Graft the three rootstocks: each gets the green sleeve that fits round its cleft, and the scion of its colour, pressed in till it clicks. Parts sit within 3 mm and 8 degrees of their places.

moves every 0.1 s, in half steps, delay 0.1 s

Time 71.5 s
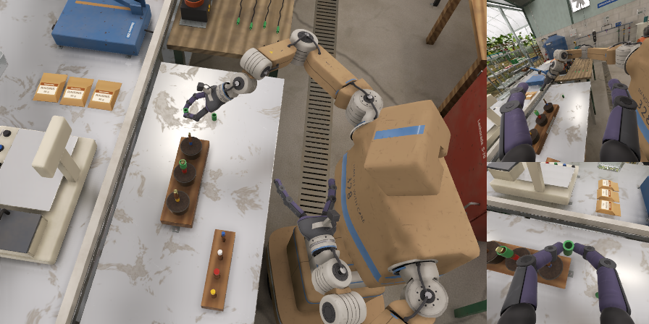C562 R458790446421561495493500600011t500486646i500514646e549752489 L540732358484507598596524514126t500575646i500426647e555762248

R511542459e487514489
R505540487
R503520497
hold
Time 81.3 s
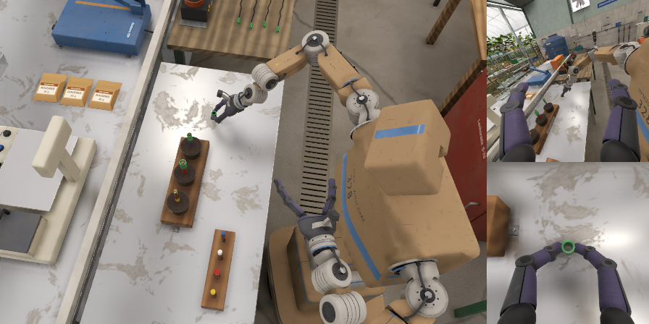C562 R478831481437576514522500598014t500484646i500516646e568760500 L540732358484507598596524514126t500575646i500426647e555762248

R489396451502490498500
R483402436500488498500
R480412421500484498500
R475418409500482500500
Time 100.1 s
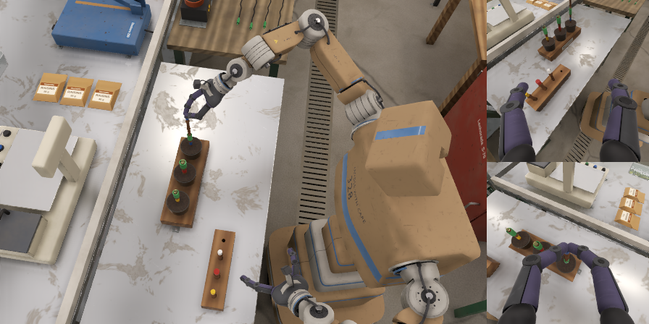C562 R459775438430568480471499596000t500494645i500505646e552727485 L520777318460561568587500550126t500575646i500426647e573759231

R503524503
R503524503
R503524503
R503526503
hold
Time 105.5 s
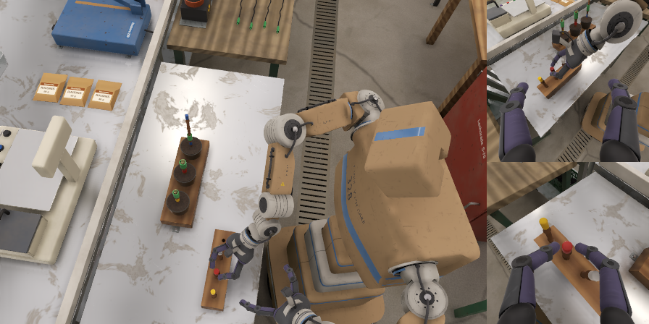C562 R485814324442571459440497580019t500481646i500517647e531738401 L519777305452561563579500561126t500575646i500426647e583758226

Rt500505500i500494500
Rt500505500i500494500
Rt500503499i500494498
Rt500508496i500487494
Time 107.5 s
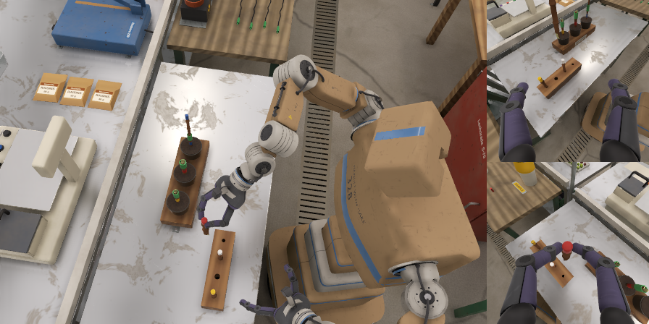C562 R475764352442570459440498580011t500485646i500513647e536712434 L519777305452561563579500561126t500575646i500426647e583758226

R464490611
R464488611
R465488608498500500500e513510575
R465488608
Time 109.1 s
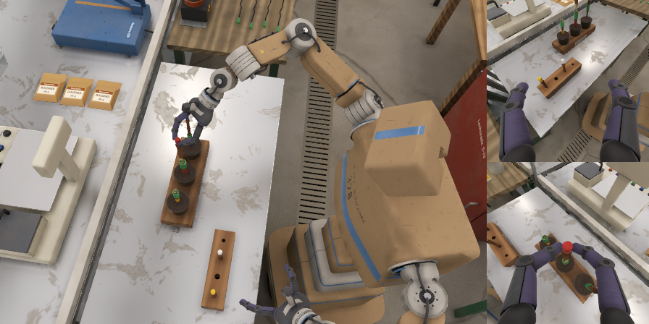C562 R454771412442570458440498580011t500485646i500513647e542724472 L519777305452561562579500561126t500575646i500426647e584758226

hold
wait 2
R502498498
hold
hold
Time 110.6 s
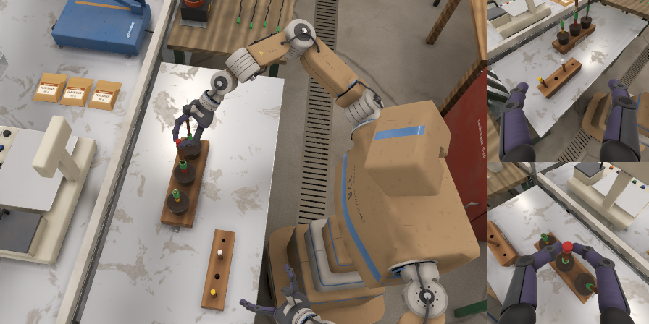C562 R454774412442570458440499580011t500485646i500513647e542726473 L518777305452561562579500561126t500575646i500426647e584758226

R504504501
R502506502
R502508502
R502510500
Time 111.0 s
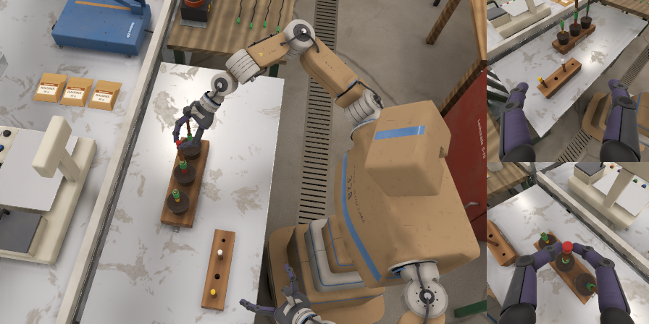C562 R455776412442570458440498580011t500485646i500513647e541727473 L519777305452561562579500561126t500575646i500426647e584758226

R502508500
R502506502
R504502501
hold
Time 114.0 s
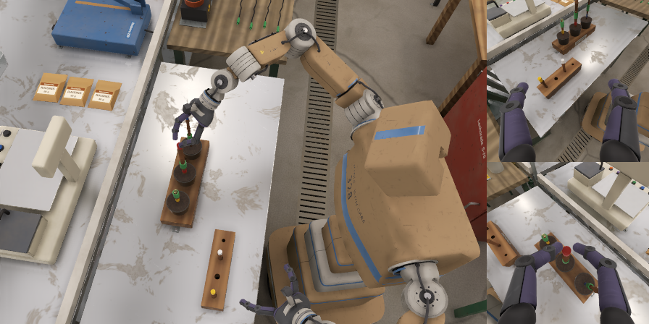C562 R455772412442570458440499580013t500485646i500515647e542725473 L519777305452561562579500561126t500575646i500426647e584758226

Rt500505500i500494500
Rt500505500i500494500
R502500500t500505500i500494500
R502504500t500505500
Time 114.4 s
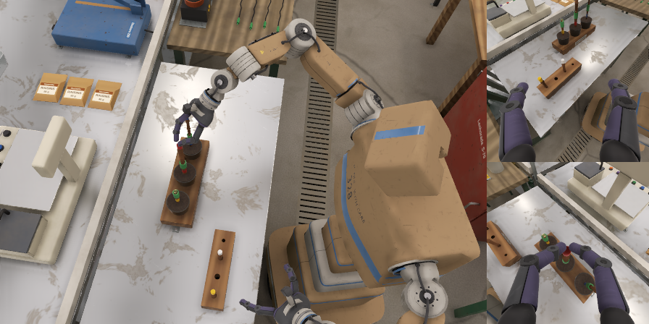C562 R455772412442570458440499580000t500492646i500507647e542725473 L519777305452561562579500561126t500575646i500426647e584758226

R502510502t500504498i500493497
R502512502t500510495i500485492
R502508502t500504498i500493497
R504506501t500506498i500490496
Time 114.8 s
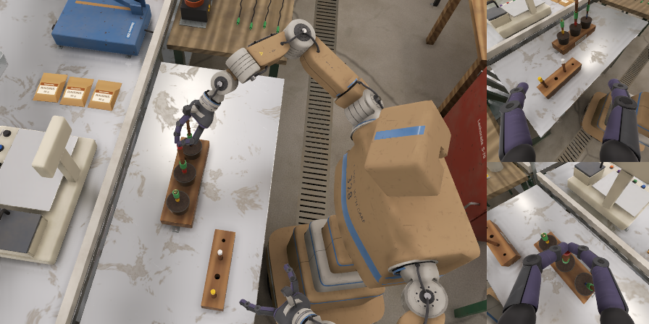C562 R455774412442569458440499580000t500493646i500505647e542726473 L519777305452561562579500561126t500575646i500426647e584758226

R502512502t500512495i500482491
R502518502t500516492i500476487
R503522503
R503522503
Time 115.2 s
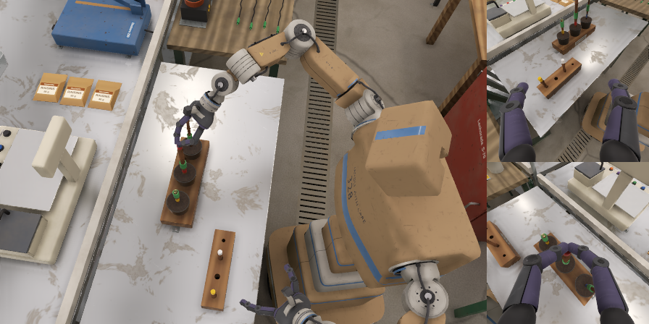C562 R455774412441568457440498580000t500494646i500506647e542727474 L519777305452561562579500561126t500575646i500426647e583758226

hold
hold
R502480500t500512494i500480489
R506464492t500499498i500496496
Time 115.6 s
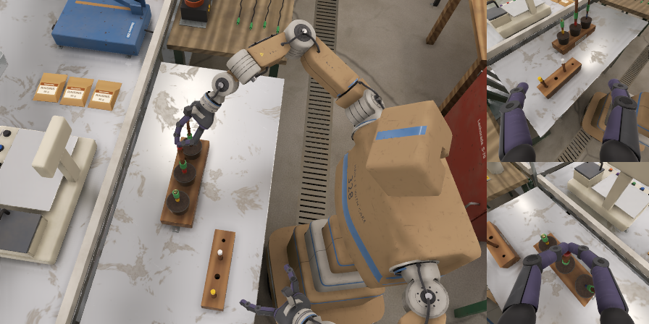C562 R454772412442569458440499580000t500494646i500505647e541726473 L518777305452561562579500561126t500575646i500426647e583759226

R518462455t500483500i500515499
R535480420500498500500t500479500i500522500
R542500396500496500500t500482501
R541516394500492500500i500513501
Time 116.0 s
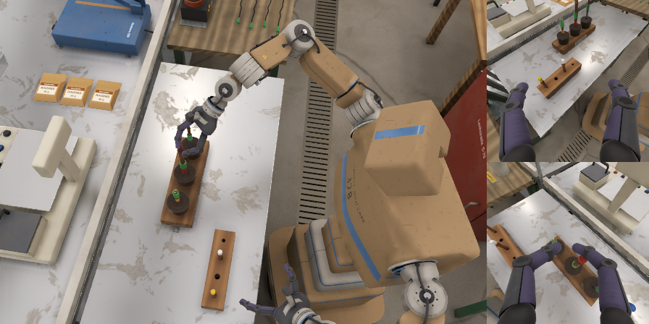C562 R461770395443570457439499579034t500474646i500524646e539722467 L519777305452561562579500561126t500575646i500426647e584758226

R541530392498492500500
R542532396498492500500
R540532398498494500500
R541532394498494502500e473500428
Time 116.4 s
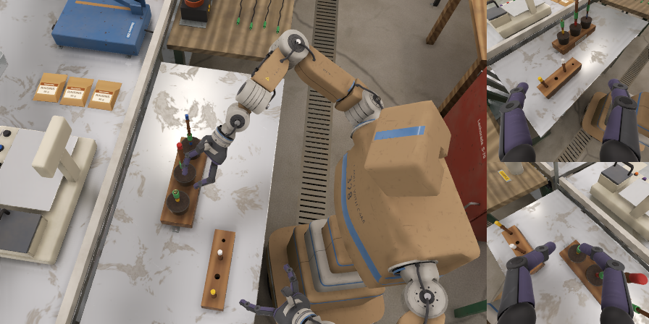C562 R467776376444569454435499576038t500472646i500527647e534723456 L518777305452561562579500561126t500575646i500426647e584758226

R540532397500494502500
R540532398500494500500
R540532398498494500500
R542534396498494500500
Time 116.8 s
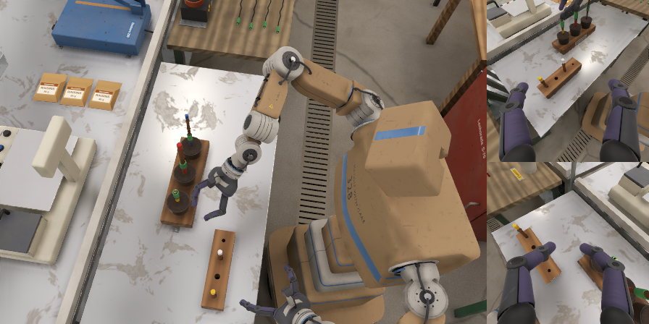C562 R475784354446569452432499574038t500472646i500527647e529723439 L519777305452561562579500561126t500575646i500426647e584758226

R540532398498494500500
R540532398498494500500
R538536399498492502500
R537540401498492502500
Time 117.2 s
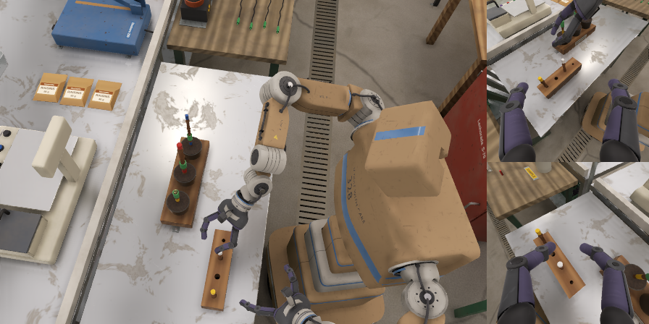C562 R483791332448569449429499571038t500472646i500527647e528728420 L519777305452561562579500561126t500575646i500426647e583758226

R532546407
R525554412
R512556434
R497550462
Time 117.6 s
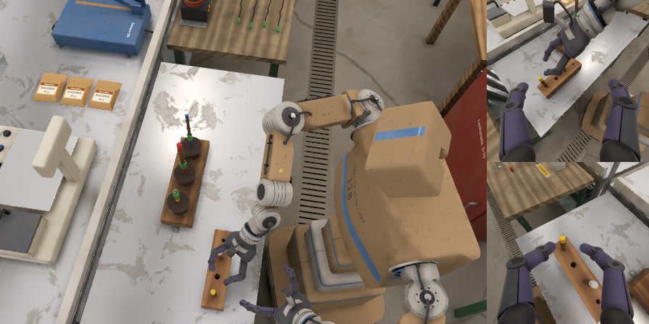C562 R488802314449568448428499569038t500472646i500527647e531736403 L519777304452561562579500561126t500575646i500426647e583758226

R495528487
R498510500
hold
hold
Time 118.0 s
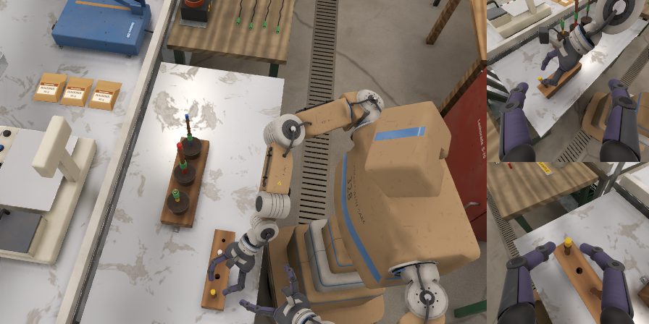C562 R487807312449568448428499569038t500472646i500527647e531740401 L519777305452561562579500561126t500575646i500426647e583758226

hold
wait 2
R501496506
hold
hold
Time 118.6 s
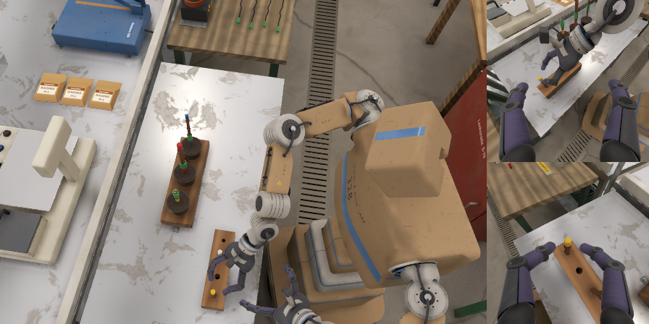C562 R487807313449568448428499569038t500472646i500527647e531740401 L519777305452561563579500561126t500575646i500426647e583758226

hold
R492510494497498503500t500505500i500495500
R485524487495498505500
R484534485t500505500i500495500
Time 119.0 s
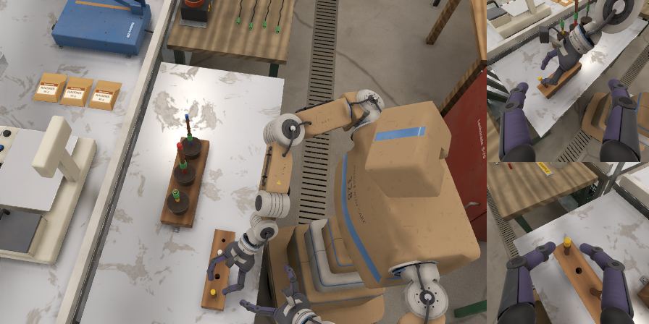C562 R485808312448567446427499569034t500474646i500525647e531742400 L519777305452561563579500561126t500575646i500426647e583758226

R489530488t500505500i500495500
R495518495t500505500i500495500
R500504500t500505500i500495500
Rt500505500i500495500
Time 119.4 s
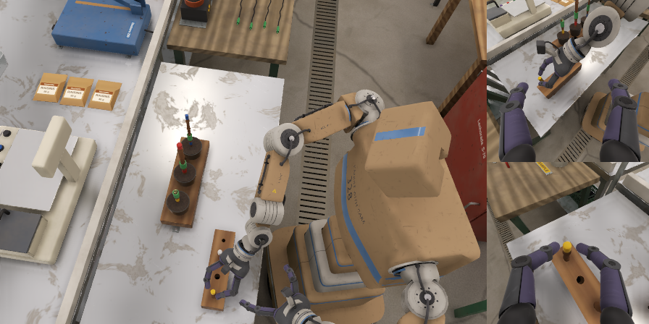C562 R483814309448566446427498569021t500481646i500519647e531746398 L519777305452561562579500561126t500575646i500426647e583758226

Rt500505500i500495500
Rt500505500i500495500
Rt500505500i500495500
Rt500501500i500499500
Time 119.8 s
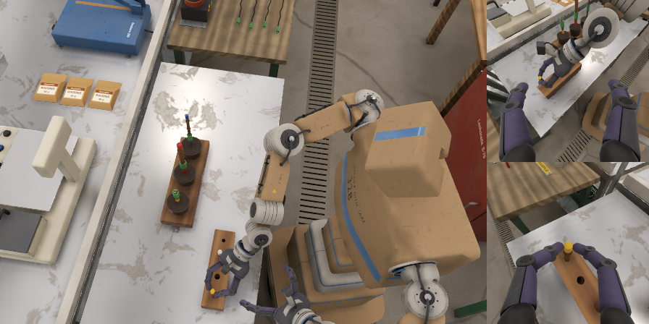C562 R483814309448566446427498569011t500486646i500515647e531746398 L519777305452561563579500561126t500575646i500426647e583758226

Rt500504498i500492497
R503492503t500509496i500485493
R503468503t500513494i500480491
R501442504
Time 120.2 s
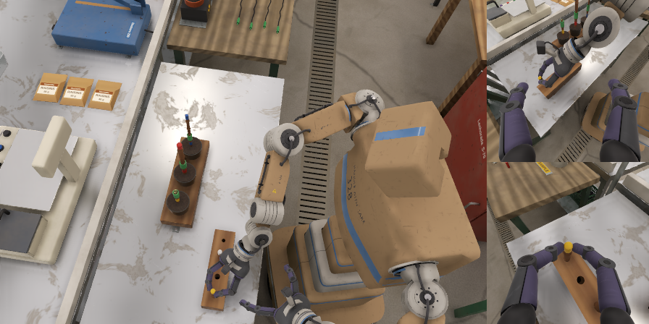C562 R483812309448566446427498569009t500487646i500513646e531745398 L518777305452561563579500561126t500575646i500426647e583758226

R501424504
R500418508
R493412524
R484408547
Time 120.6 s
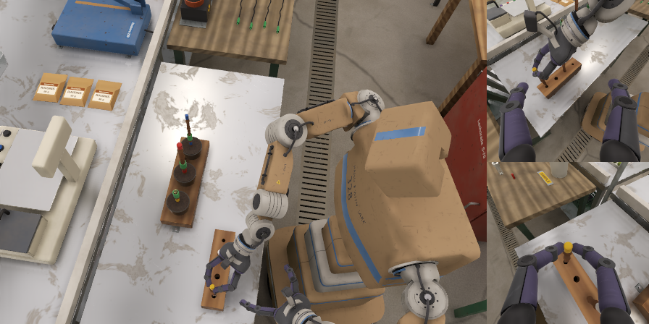C562 R482796311448566446427498569008t500487646i500513646e532735401 L519777305452561563579500561126t500575646i500426647e583758226

R474414567
R467418581
R464426586498500500500
R463430590
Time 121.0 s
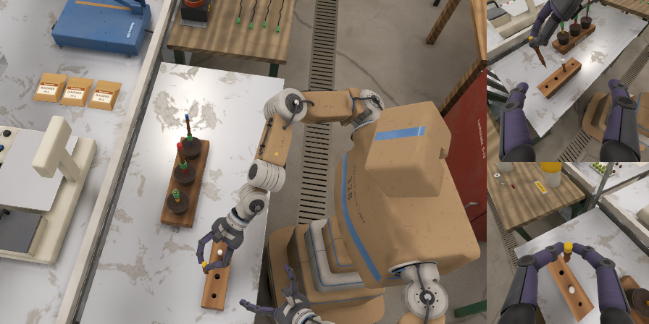C562 R475778328447565445427499569008t500487646i500513646e530725416 L519777305452561563579500561126t500575646i500426647e583758226

R464434594
R461438597
R461446599
R460454602
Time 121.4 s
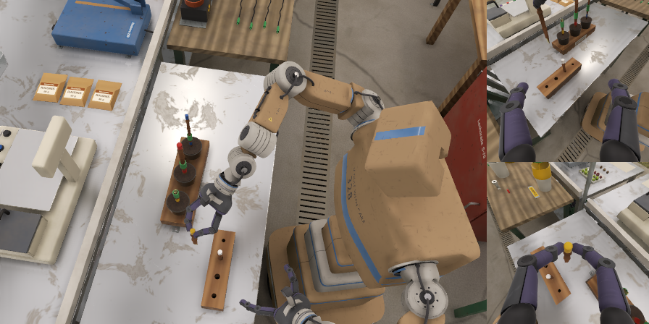C562 R467767345447565445427499569008t500487646i500513646e531719433 L519777305452561563579500561126t500575646i500426647e584758226

R458462604498500500500
R455470607
R455482609
R455492609500498500500
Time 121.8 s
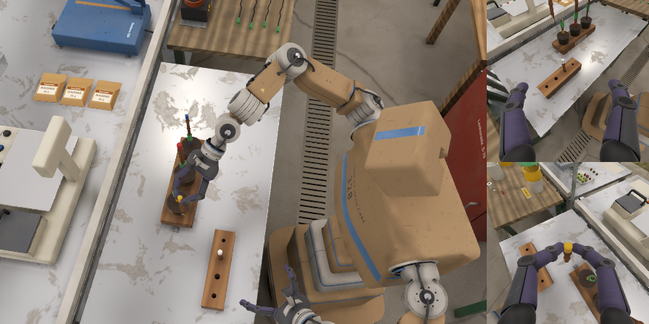C562 R458761366447564445427499569008t500487646i500513646e533719447 L519777305452561563579500561126t500575646i500426647e584758226

R458508604
R464526592500500500500
R478544558
R494550526
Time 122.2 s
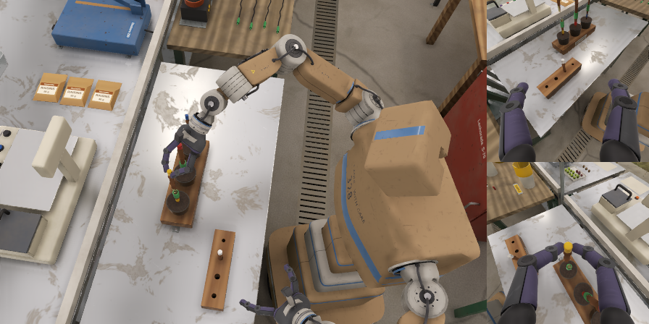C562 R450768385448564444427500568008t500487646i500513646e533724456 L519777305452561562579500561126t500575646i500426647e584758226

R501534506
hold
hold
hold
hold
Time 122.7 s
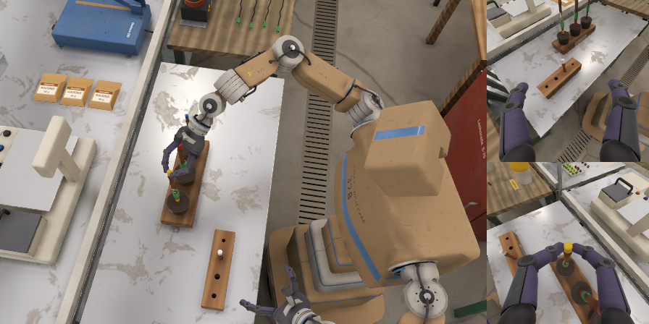C562 R450771385448564444427499568008t500487646i500513646e533726458 L519777305452561562579500561126t500575646i500426647e584758226

hold
hold
R504498499
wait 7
R505502503
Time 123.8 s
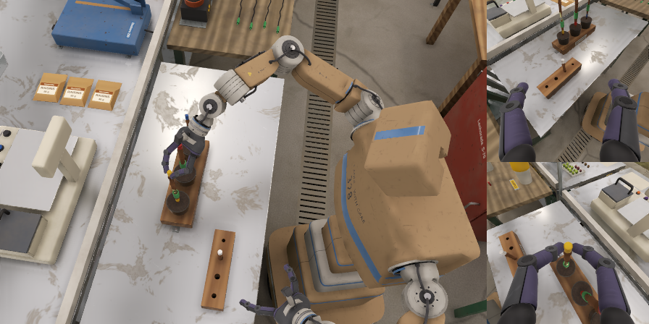C562 R450771385448564444427499568008t500487646i500513646e533726458 L519777305452561562579500561126t500575646i500426647e584758226

R505506505
R505508503
R504508501
R502510502
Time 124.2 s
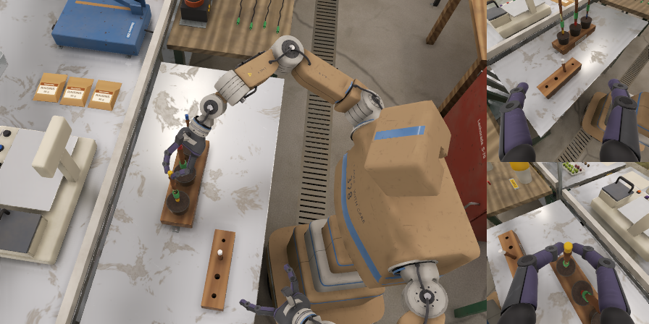C562 R451773385448564444427500568008t500487646i500513646e532727458 L519777305452561562579500561126t500575646i500426647e584758226

R502508502
R502506502
R502504502
R502506502
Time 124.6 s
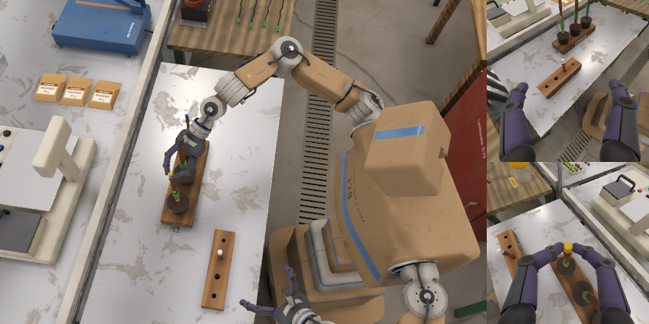C562 R451775385448564444427499568008t500487646i500513646e532728459 L519777305452561562579500561126t500575646i500426647e584758226

R502508502
R504510501
R503508503
R503506503
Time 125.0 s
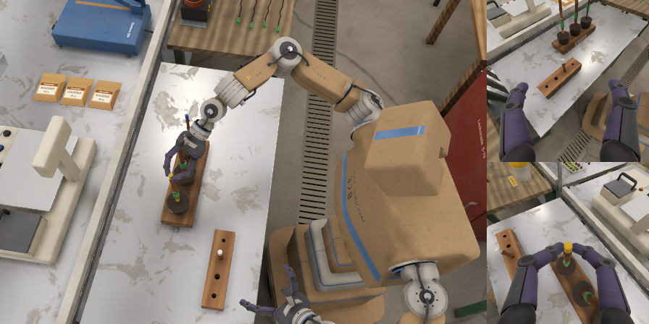C562 R451777385448564444427499568008t500487646i500513646e532730459 L519777305452561562579500561126t500575646i500426647e584758226

hold
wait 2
Rt500507498i500491497
R502498502t500501500i500499500
Rt500498500i500502500
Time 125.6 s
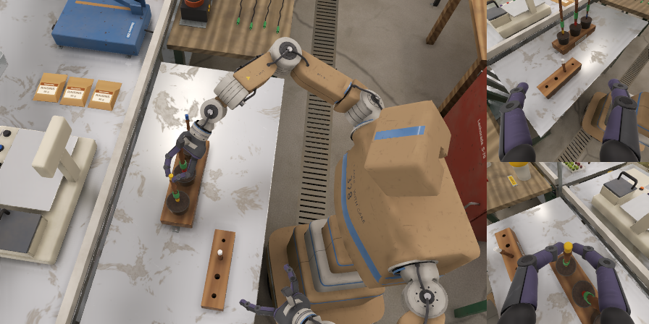C562 R451778385448564444427499568010t500487646i500513647e532730459 L519777305452561562579500561126t500575646i500426647e584758226

Rt500496500i500504500
hold
hold
Rt500498500
